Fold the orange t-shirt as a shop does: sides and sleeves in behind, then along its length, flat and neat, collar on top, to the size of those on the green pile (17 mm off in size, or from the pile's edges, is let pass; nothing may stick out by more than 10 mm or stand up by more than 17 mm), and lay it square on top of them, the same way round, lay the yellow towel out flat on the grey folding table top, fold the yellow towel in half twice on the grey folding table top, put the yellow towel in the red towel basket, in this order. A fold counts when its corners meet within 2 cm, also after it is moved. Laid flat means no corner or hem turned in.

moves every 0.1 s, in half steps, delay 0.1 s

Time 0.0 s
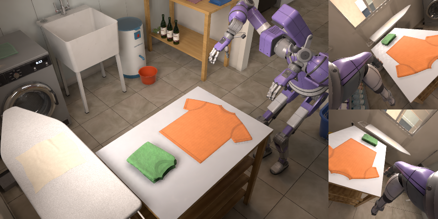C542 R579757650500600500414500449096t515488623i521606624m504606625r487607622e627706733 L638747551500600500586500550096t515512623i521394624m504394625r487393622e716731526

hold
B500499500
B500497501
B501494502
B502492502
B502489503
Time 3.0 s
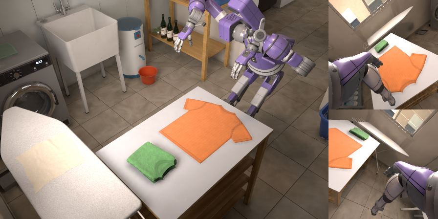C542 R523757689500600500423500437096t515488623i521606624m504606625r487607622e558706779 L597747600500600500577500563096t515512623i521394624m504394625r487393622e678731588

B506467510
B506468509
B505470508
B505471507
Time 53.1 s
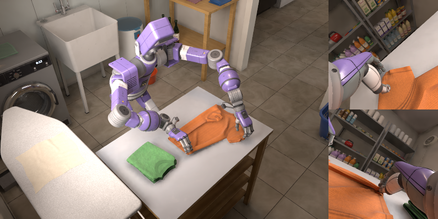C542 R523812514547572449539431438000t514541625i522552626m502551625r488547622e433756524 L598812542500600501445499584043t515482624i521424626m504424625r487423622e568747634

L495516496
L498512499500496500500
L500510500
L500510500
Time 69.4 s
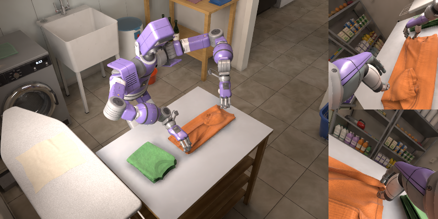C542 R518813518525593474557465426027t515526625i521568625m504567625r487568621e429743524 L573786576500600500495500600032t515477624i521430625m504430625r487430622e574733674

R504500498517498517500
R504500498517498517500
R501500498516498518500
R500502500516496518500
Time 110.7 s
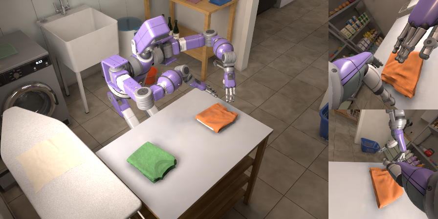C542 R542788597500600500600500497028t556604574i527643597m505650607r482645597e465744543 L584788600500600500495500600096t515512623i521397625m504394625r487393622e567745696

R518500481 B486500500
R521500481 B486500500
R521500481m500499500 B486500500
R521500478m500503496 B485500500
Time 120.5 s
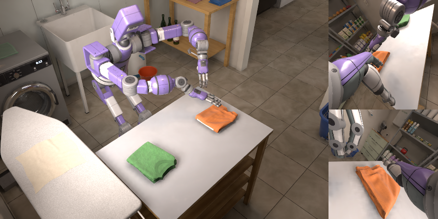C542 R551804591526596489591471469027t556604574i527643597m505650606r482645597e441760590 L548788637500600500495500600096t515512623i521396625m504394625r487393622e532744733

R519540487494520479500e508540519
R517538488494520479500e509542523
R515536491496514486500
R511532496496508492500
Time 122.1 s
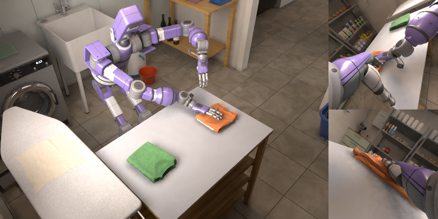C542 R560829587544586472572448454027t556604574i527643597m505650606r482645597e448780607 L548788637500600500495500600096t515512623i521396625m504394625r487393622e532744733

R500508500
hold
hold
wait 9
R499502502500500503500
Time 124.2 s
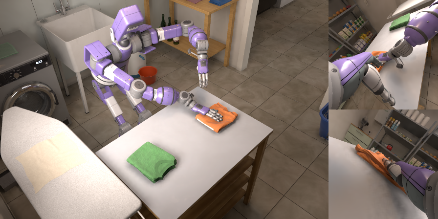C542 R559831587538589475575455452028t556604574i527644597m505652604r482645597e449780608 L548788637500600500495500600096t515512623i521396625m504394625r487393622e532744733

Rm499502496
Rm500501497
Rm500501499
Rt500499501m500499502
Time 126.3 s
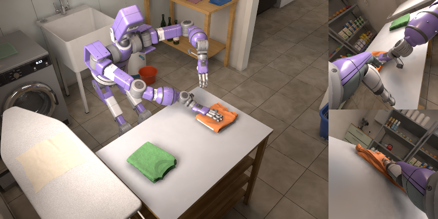C542 R559831588538589475575455452030t556604574i527644597m504653602r482645597e449780608 L548788637500600500495500600096t515512623i521396625m504394625r487393622e532744733

Ri500499500
hold
hold
hold
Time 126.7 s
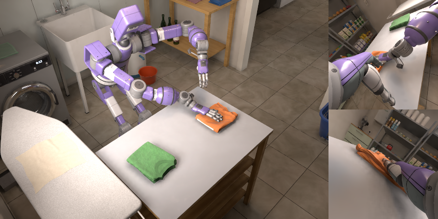C542 R559831587538589475575455452029t556604575i527643597m504653602r482645597e449780608 L548788637500600500495500600096t515512623i521396625m504394625r487393622e532744733

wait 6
R500502500i500500501
R498504499
R493504499500498500500
R486504499500494500500t500500499
R481502498500494500500e478498467
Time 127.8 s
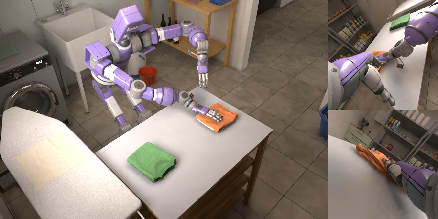C542 R558831587538589475575454452029t556604575i527644597m504653602r482645597e448780607 L548788637500600500495500600096t515512623i521396625m504394625r487393622e532744733

R481502498500494500500i499500500
R481500498500494500500
R480500499500492500500
R480500499502492501500t500500501i500499501
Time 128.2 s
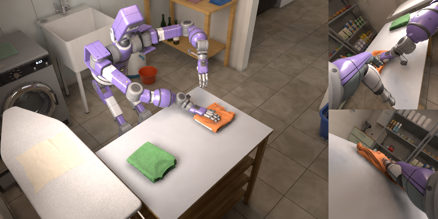C542 R555832587540589477577454456029t555604574i527644597m504653602r482645597e444780601 L548788637500600500495500600096t515512623i521396625m504394625r487393622e532745733

R480502499502492501500
R478500498500492500500
R477502497500490500500
R477502497500488500500
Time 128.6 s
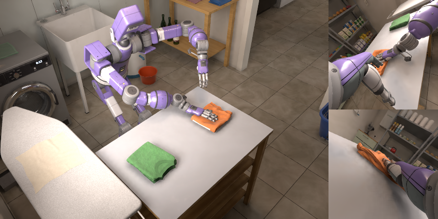C542 R550832587541589480580454461029t556604574i526643597m504653602r482645597e438780595 L548788637500600500495500600096t515512623i521396625m504394625r487393622e532745733

R476500498500488500500
R474500497500488500500
R477500497502488501500
R477500497502488501500
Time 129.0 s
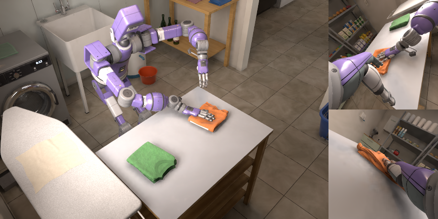C542 R544832587543589483583454468029t556604574i526644597m504653602r482645597e432780589 L548788637500600500495500600096t515512623i521396625m504394625r487393622e532745733

R474502497500488500500
R474502497500488500500
R474502497500486500500e476486478
R475500495500486500500
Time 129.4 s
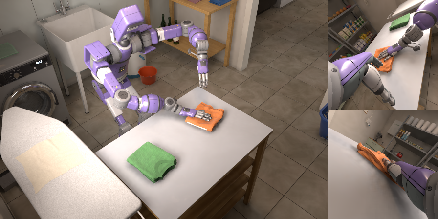C542 R539832586544589487586454476029t556604574i526643597m504653602r482645597e426779584 L548788637500600500495500600096t515512623i521396625m504394625r487393622e532745733

R475500495502486501500
R477500497502488501500i501499500
R476502498500486500500
R477502497501486498500
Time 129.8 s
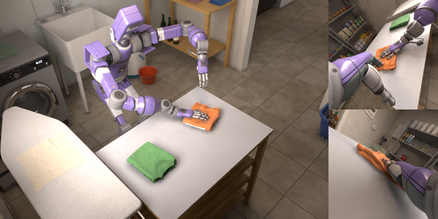C542 R534832585545589492588455485029t556604574i527643597m504653602r482645597e421776580 L548788637500600500495500600096t515512623i521396625m504394625r487393622e532744733

R475500495500486500500
R475500495500486500500i500500501
R477500497502488501500i500499502
R486500499502492501500i500500501
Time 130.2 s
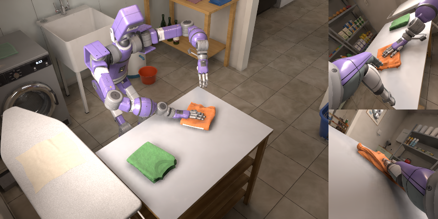C542 R528832585546589497589454494029t556604574i527643596m504653602r482645597e416774577 L548788637500600500495500600096t515512623i521396625m504394625r487393622e532744733

hold
Ri499500501
hold
hold
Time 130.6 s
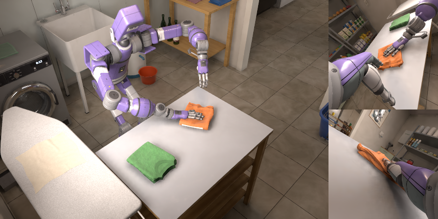C542 R526832585545589499589455497029t556604574i527644597m504653602r482645597e414773576 L548788637500600500495500600096t515512623i521396625m504394625r487393622e532744733

hold
Ri500499500
hold
hold
hold
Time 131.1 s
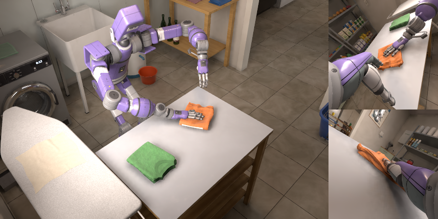C542 R527832585545589499589455497029t556604574i527643597m504653602r482645597e414773576 L548788637500600500495500600096t515512623i521396625m504394625r487393622e532744733

hold
hold
R493502499500492500500
R486502499500486500500
R484500497500484500500
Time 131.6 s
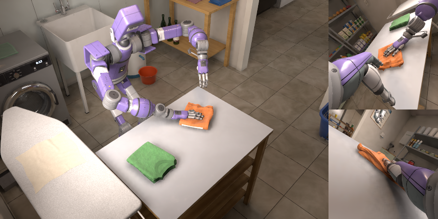C542 R526832585545589500589455501029t556604574i527643597m504653602r482645597e414772575 L548788637500600500495500600096t515512623i521396625m504394625r487393622e532744733

R483500499500484500500
R483500499500484500500i501500500
R483502499500484500500
R484500497500482500500
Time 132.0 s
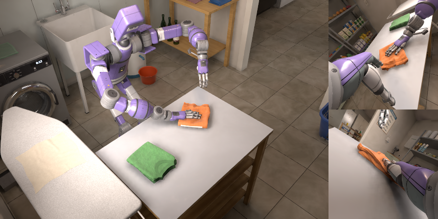C542 R522832585545589506588454511029t555604574i527643596m504653602r482645597e412769574 L548788637500600500495500600096t515512623i521396625m504394625r487393622e532744733

R483500499500482500500
R483500499500484500500i500500501
R483502499500484500500
R484502497500484500500
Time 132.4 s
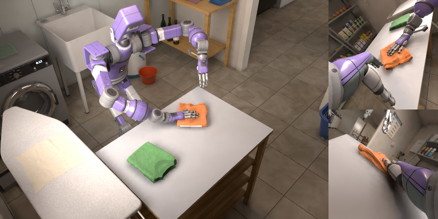C542 R518832585544589511586454522029t555604574i527644596m504653602r482645597e412766573 L548788637500600500495500600096t515512623i521396625m504394625r487393622e532744733

R486500499500484500500
R486500499500484503500i499499500
R484500500502482501500
R484500500500482500500
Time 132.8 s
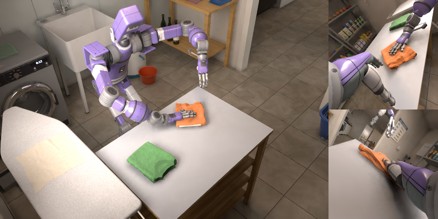C542 R515832584543589516583454532029t555604574i527644597m504653602r482645597e412764573 L548788637500600500495500600096t515512623i521396625m504394625r487393622e532744733

R484500497500484500500
R486500499500484500500
R484502500500484500500
R487500500500484500500i501500501
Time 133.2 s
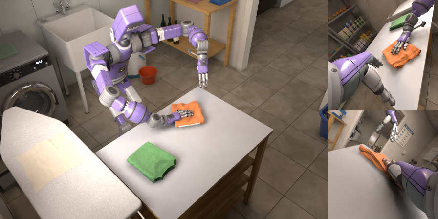C542 R511832585540589522578454543029t555604574i526643596m504653602r482645597e413763573 L548788637500600500495500600096t515512623i521396625m504394625r487393622e532744733

R487500500500484500500
R486502499499484502500
R486502499499484502500
R487500500500482500500
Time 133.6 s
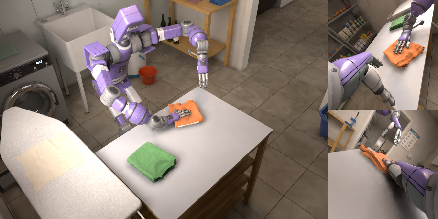C542 R508832584537589526573454551029t555604574i527644597m504653602r482645597e414763573 L548788637500600500495500600096t515512623i521396625m504394625r487393622e532744733

R486500501500482500500
R484500500500484500500
R486500499500484500500
R487502500500484500500
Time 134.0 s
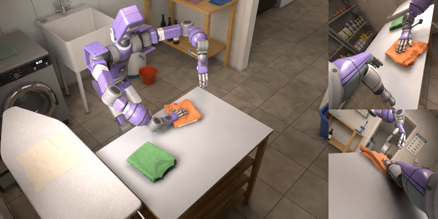C542 R505832585533589531565454561029t555604574i527644597m504653602r482645597e416763574 L548788637500600500495500600096t515512623i521396625m504394625r487393622e532744733

R487500500500484500500
R487500500499484502500
R487500500499482502500
R487502500500482500500i500499500
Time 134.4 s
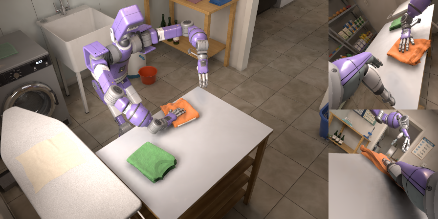C542 R502832585529589535557455569029t555604574i527644597m504653602r482645597e419764575 L548788637500600500495500600096t515512623i521396625m504394625r487393622e532744733

R487502500500484500500
R489500501500486500500
R490500502500488500500i500500499
R492500501500488500500i500501500
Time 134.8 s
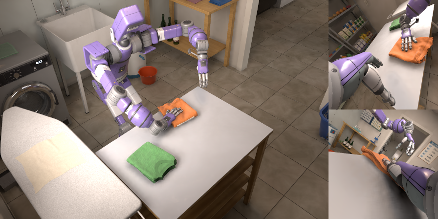C542 R499832585525589538548454575029t555604574i527643597m504653602r482645597e422766577 L548788637500600500495500600096t515512623i521396625m504394625r487393622e532744733

R492500501500490500500i500500501
R486502501499494502500i500500501
R481502505
R478500505
